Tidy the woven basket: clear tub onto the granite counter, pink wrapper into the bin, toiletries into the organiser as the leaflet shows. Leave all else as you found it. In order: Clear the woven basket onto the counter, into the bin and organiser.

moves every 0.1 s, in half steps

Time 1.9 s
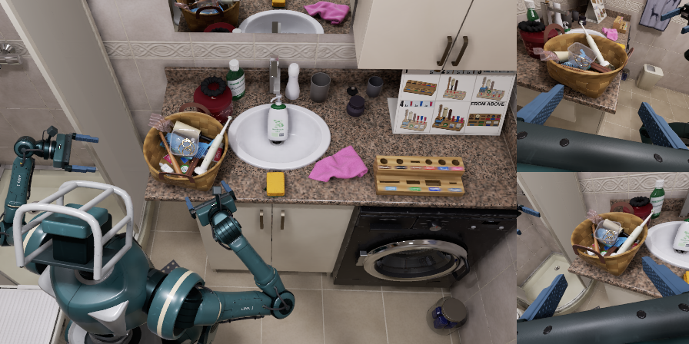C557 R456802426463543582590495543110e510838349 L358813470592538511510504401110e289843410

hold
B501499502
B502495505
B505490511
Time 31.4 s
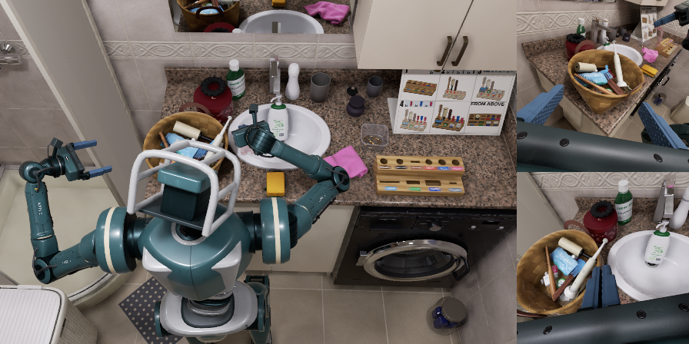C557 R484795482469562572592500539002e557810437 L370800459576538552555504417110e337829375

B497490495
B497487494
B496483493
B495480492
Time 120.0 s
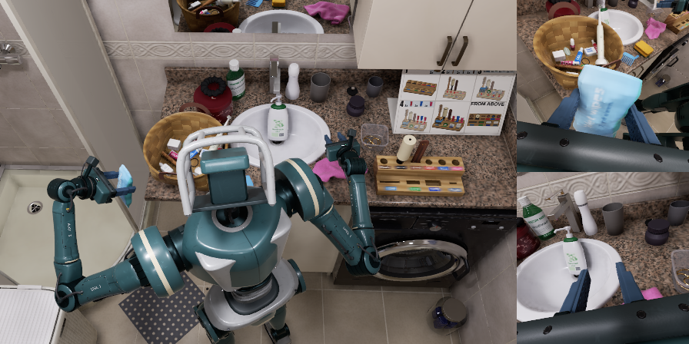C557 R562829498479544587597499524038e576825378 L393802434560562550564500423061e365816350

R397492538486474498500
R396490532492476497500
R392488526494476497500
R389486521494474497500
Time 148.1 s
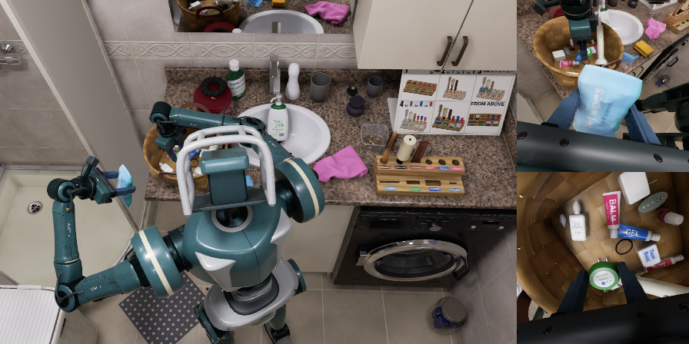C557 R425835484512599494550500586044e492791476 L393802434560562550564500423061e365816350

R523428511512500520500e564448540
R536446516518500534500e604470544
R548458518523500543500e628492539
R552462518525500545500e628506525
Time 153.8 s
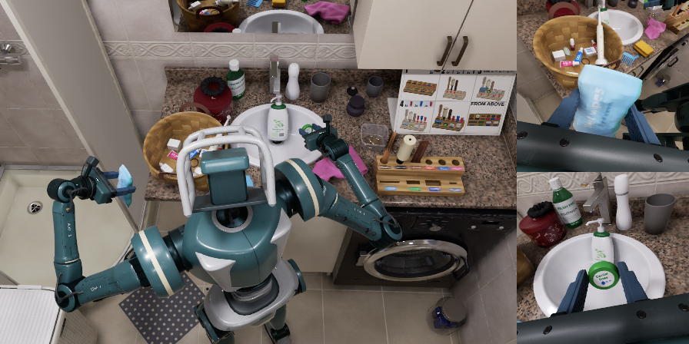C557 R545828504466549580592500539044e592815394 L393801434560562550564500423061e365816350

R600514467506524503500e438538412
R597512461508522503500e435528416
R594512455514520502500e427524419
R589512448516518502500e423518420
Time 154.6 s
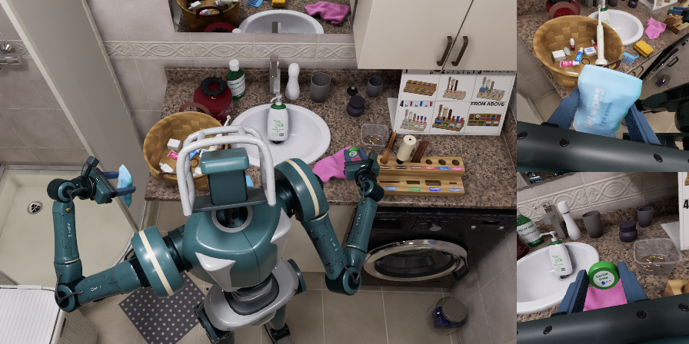C557 R584833480490529595599500511044e559826362 L393802434560562550564500423061e365816350

R581510429518516500500e438508477
R582508433518516502500e464494480
R585506442518516502500e490488485
R594506453514512502500e510498503
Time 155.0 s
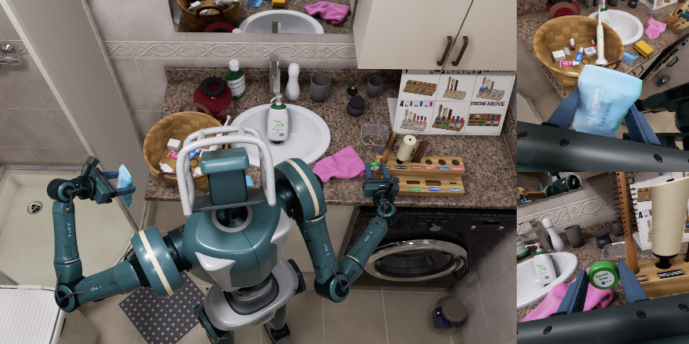C557 R602835466501517599600500499044e550825357 L393802434560562550564500423061e365816350

R599506463
R601502480502502498500
R606500488
R610500493
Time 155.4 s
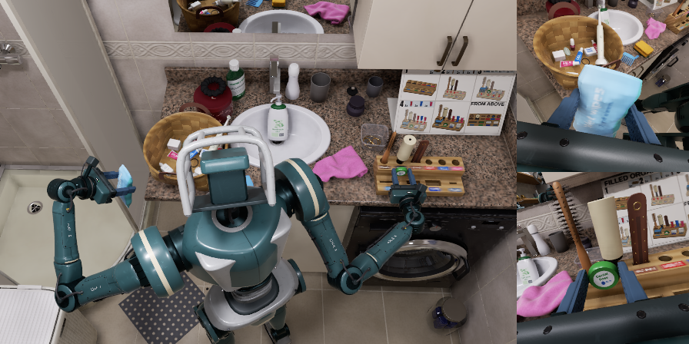C557 R625835462502515599600500498044e560826363 L393802434560562550564500423061e365816350

R607502494
R579520499
R540546503500502500500
R513556508
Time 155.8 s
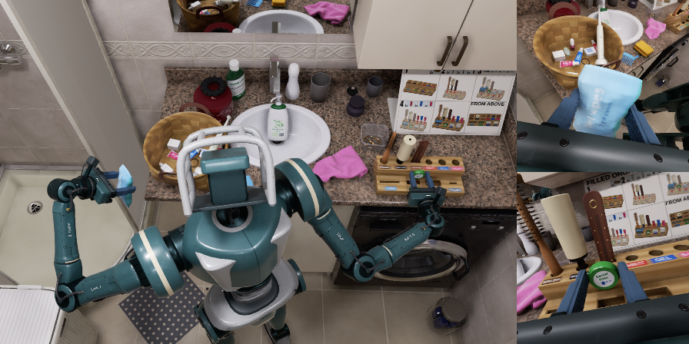C557 R638842462502515599600500498044e571825372 L393802434560562550564500423061e365816350

R503548510
R501532508
R500514504
hold
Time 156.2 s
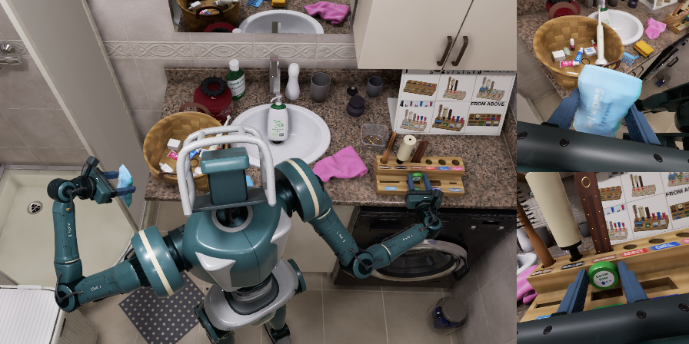C557 R639847464502515599600500498044e571828376 L393802434560562550564500423061e365816350

hold
hold
R498504498498500500500
R496508498
R496510498498500500500
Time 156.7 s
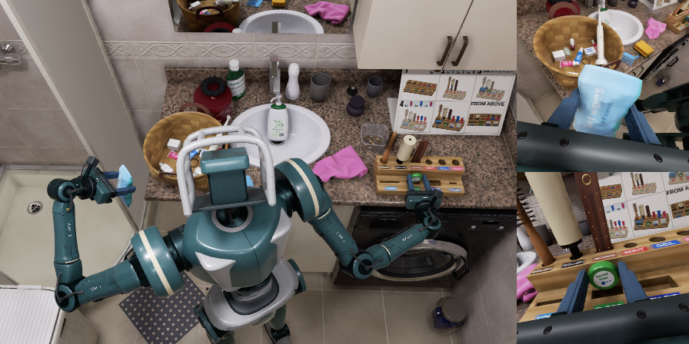C557 R638848463502516599600500498044e571828375 L393802434560562550564500423061e365816350

R498510498498498500500
R500510498
R500510500
R500510500
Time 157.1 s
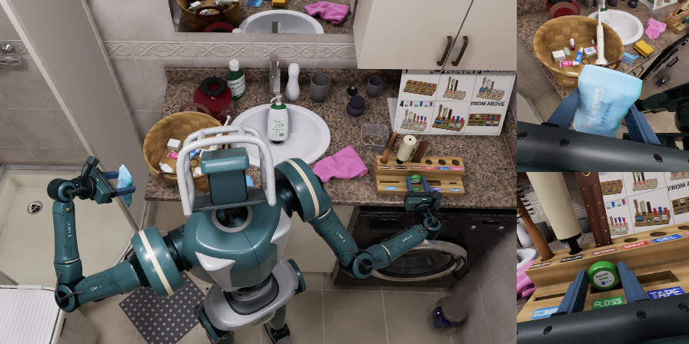C557 R638850463501517599600500499044e571828376 L393802434560562550564500423061e365816350

R500510500
R500512500
R500512500
R500510500
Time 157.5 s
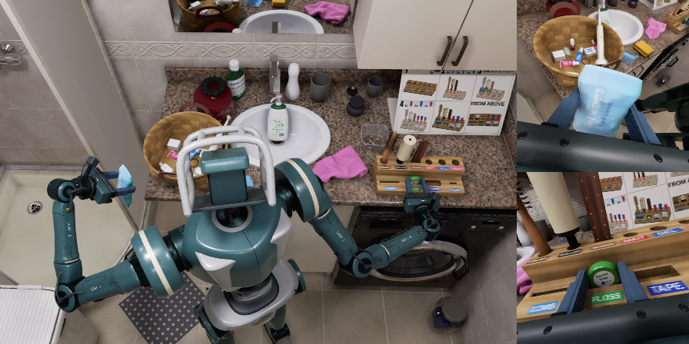C557 R638853463501517599600500499044e571829377 L393802434560562550564500423061e365816350

R500510500
R500508500
hold
hold
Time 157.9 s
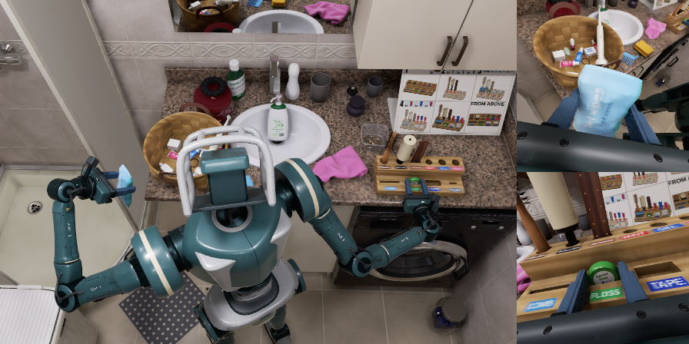C557 R638854463501517599600500499044e571829377 L393802434560562550564500423061e365816350

R500500500498502500516
hold
R502502500500500500500
hold
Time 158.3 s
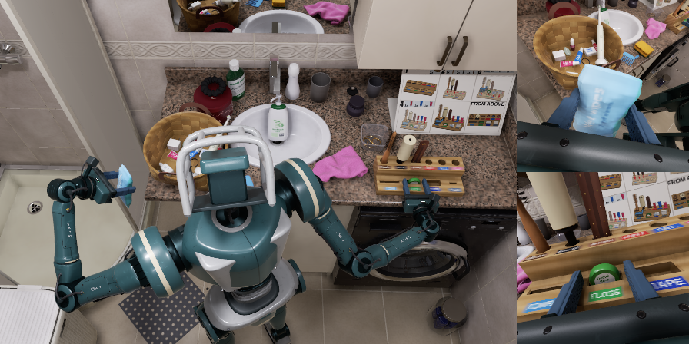C557 R638854463502517599600500498060e570829377 L393802434560562550564500423061e365816350

hold
hold
hold
Re505492491
Re510484485
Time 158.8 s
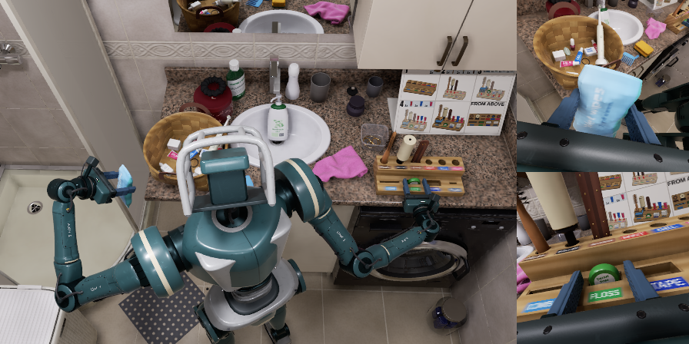C557 R638854463502517599600500498060e571829377 L393802434560562550564500423061e365816350

R499498492e509480479
R496488461e496478465
R496472435
R497448439
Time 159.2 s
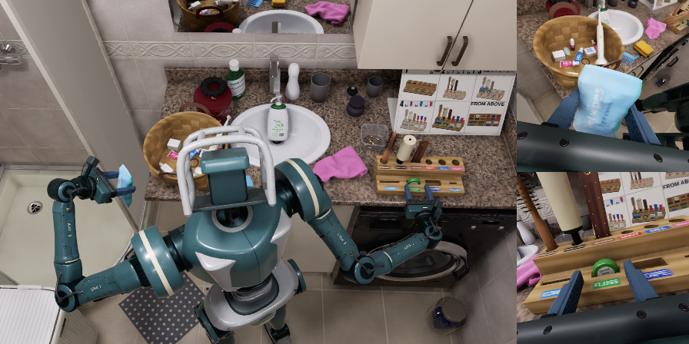C557 R638850454502517598600500498060e571824370 L393801434560562550564500423061e365816350

R496430463
R484426486
R462438498e472490466
R429464504e443512469
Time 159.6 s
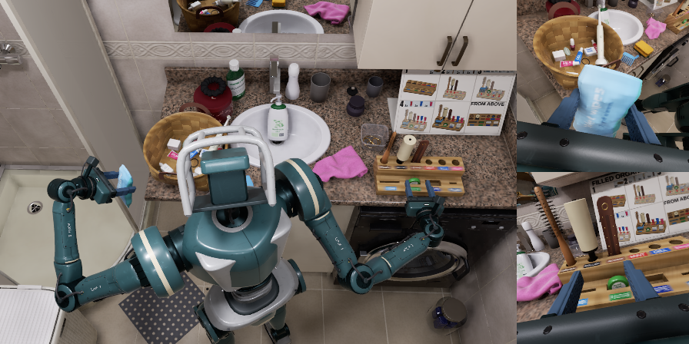C557 R632836451502517598600500498060e567819361 L393802434560562550564500423061e365816350

R403488507e425516467
R392498510e421510467
R394500514500498500500e430496466
R400500525498496500500e454480466
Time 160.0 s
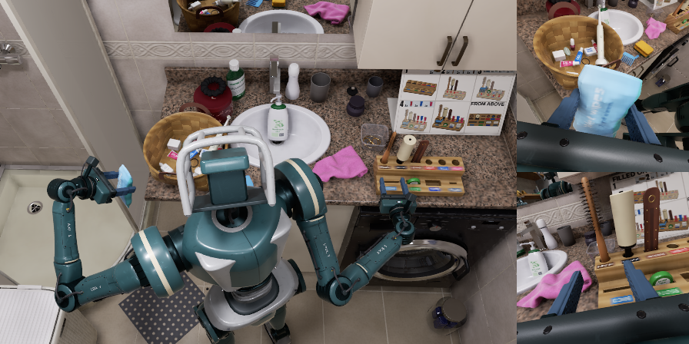C557 R609835453502517598600499498060e551820353 L393802434560562550564500423061e365816350

R407498535496494502500e475476473
R413496552490490501500e502480484
R420494567486486498500e522494503
R425492576484486498500e536510520
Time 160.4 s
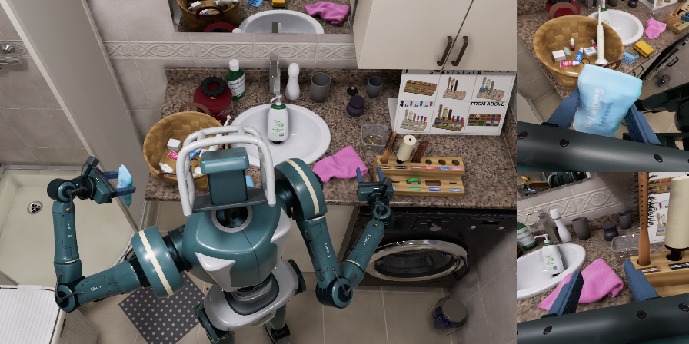C557 R591834465495525597600499506060e550817350 L393801434560562550564500423061e365816350

R430492582484486498500e557506529
R432492585484486498500e585488534
R432492583484486500500e597482546
R430492580484486500500e589500563
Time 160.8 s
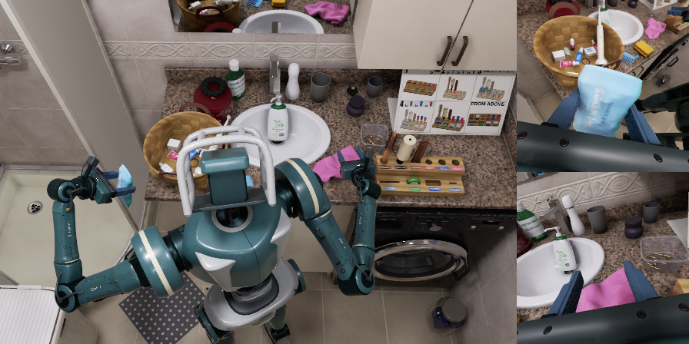C557 R575832483485536592599499516060e566816358 L393802434560562550564500423061e365816350

R426492578482484498500e571522581
R425492572482486498500e554534591
R422488563484486498500
R417488555488484499500
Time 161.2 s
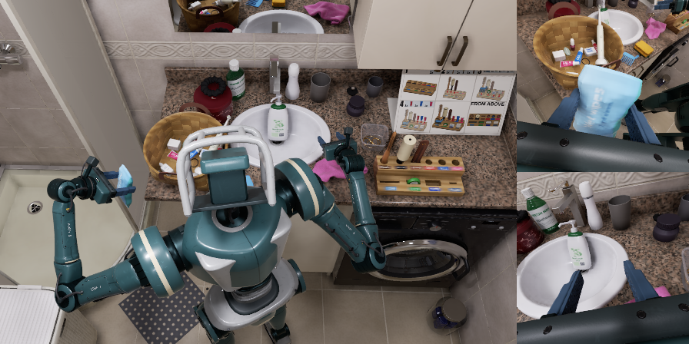C557 R558830499476547585596500527060e579822377 L393802434560562550564500423061e365816350

R410488546492480497500
R403488537494478497500
R396486530494476497500
R393486524494476497500
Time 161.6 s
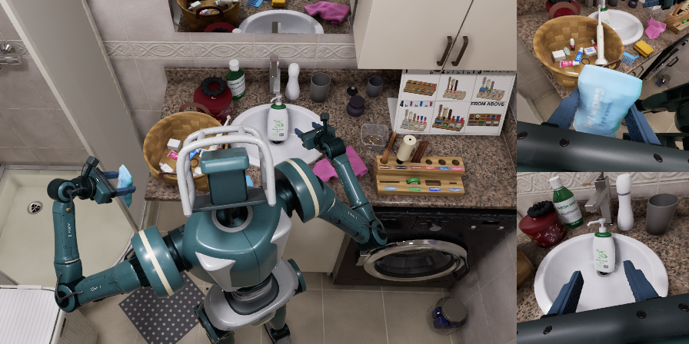C557 R537827506464551578590499543060e584826397 L393802434560562550564500423061e365816350

R393488520494476497500
R396488512494476497500e513492594
R401490505494476497500
R414494498494478499500
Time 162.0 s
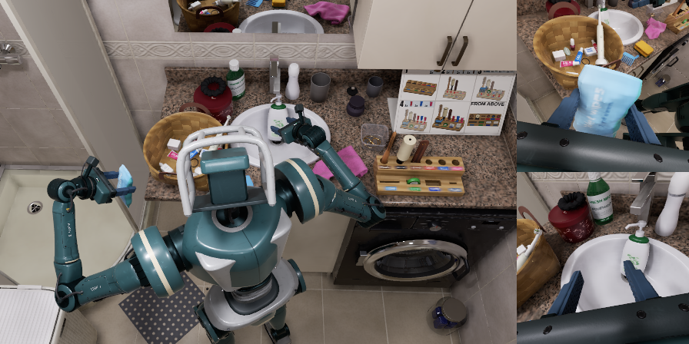C557 R514825508452555568582500558060e586825417 L393802434560562550564500423061e365816350

R428498496490486503500
R444502494479508508500
R460506495470528513500
R473510491466538516500
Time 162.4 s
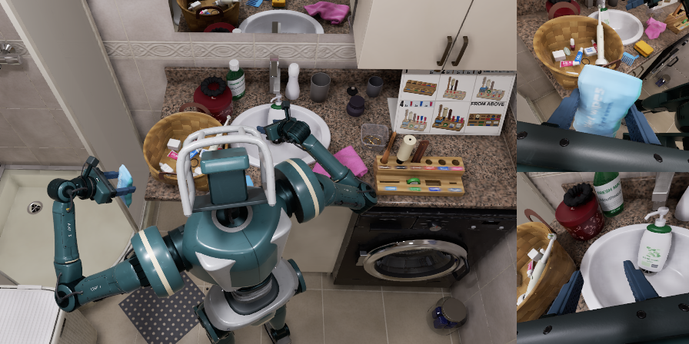C557 R503825507455563563587514548060e581826430 L393802434560562550564500423061e365816350

R484514486466540516500
R490516483466538514500
R492518481466538514500
R493518477466540516500
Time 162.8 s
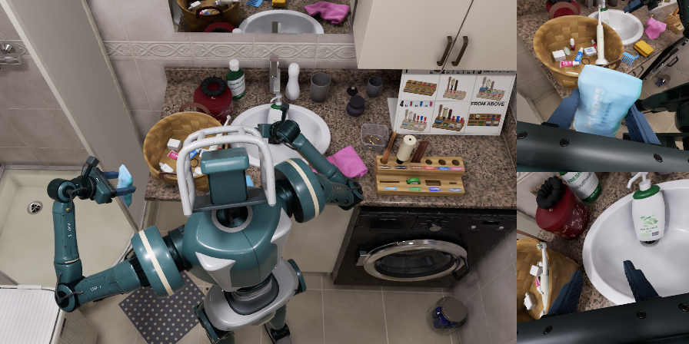C557 R501829503465574558593533515060e572832437 L393802434560562550564500423061e365816350

R491516473466540516500e469512525
R492516469464538514500e489494529
R494516467464538514500e501484528
R494518461466538514500e506484521
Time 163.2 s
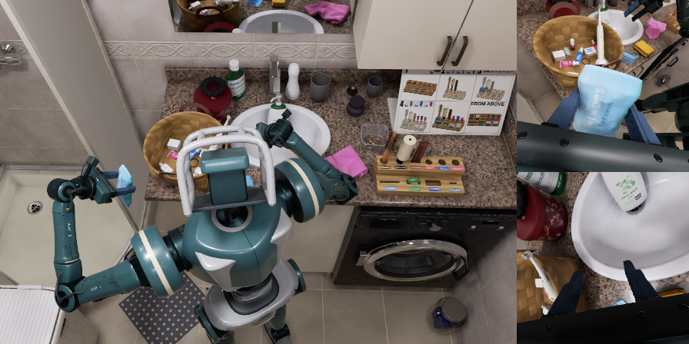C557 R500832497472584547588542478060e568832442 L393802434560562550564500423061e365816350

R495516455466538514500e508486517
R498516451466540516500e511488511
R498516449466540516500e511488507
R496516447464540516500e514488504
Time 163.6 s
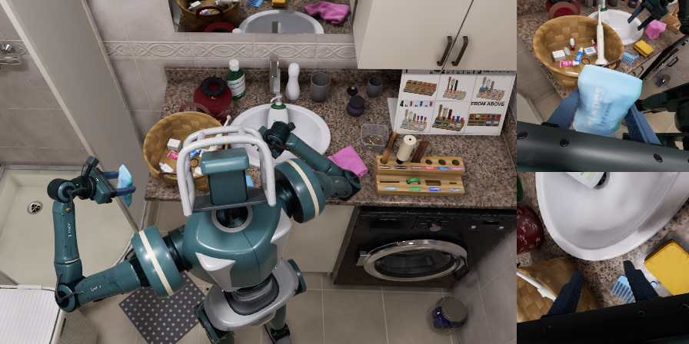C557 R499836486474591533571541443060e570829444 L393802434560562550564500423061e364816350

R496514449464538516500e514486502
R496514449464538514500e516486498
R496514451466540514500e521486494
R493514457466540514500e523484493
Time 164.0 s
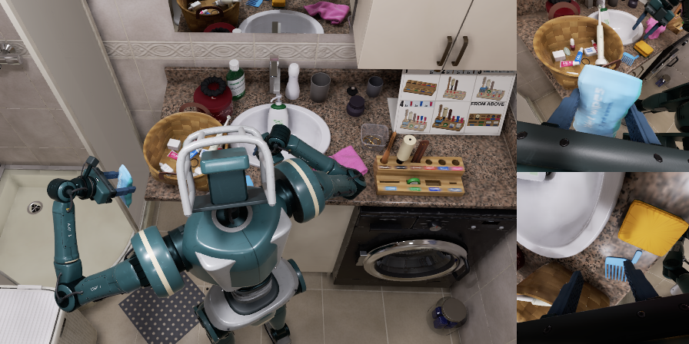C557 R498839475471594517546530416060e574826444 L393802434560562550564500423061e365816350

R492512463468534514500e521484492
R494506479481520510500e515490496
R499502494494508503500
hold
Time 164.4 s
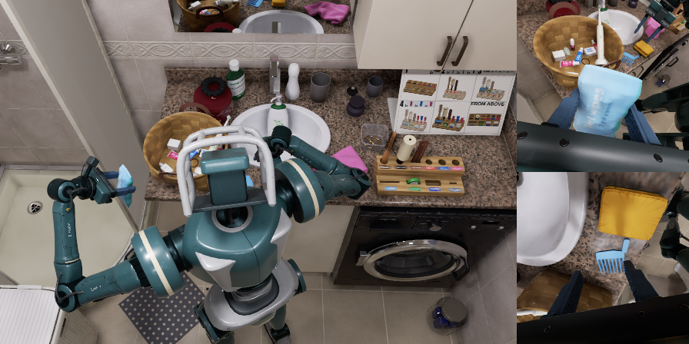C557 R497840471468594510533521408060e577824443 L393802434560562550564500423061e365816350

hold
R472526497483500488524
R444552494468500478500e427510574
R446560496474500481500e446494562
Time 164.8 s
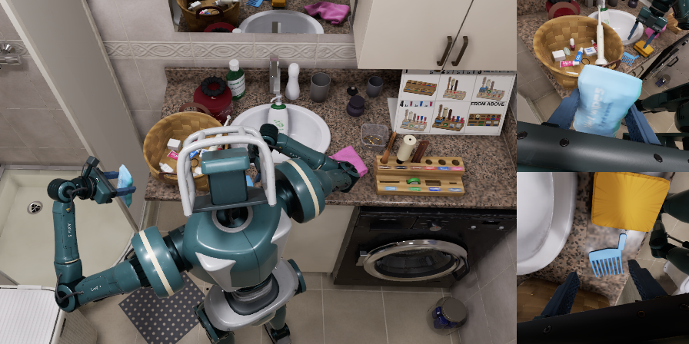C557 R489847470478597497534504406077e569826451 L393802434560562550564500423061e365816350

R466562496485500488500e477496525
R483562494e492508497
R487560494
R492538497
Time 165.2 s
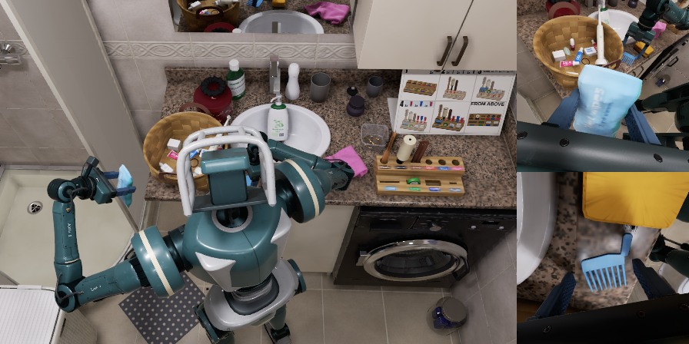C557 R486860469481598493534499406084e565827453 L393802434560562550564500423061e365816350

hold
R500500500
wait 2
R500504500500502500500
R498508500
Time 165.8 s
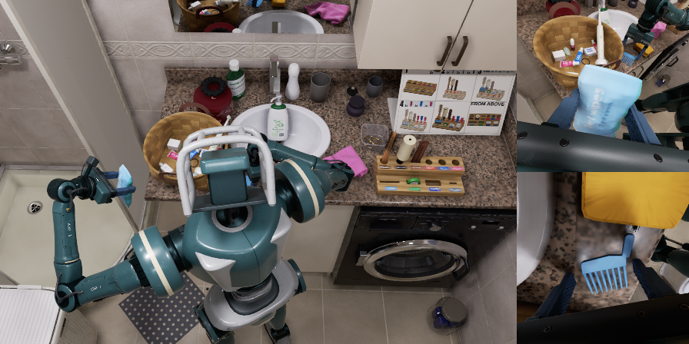C557 R485861469481598493534500406084e565827452 L393802434560562550564500423061e365816350

R498510500
R498508502
R498508502500502500500
R498508500
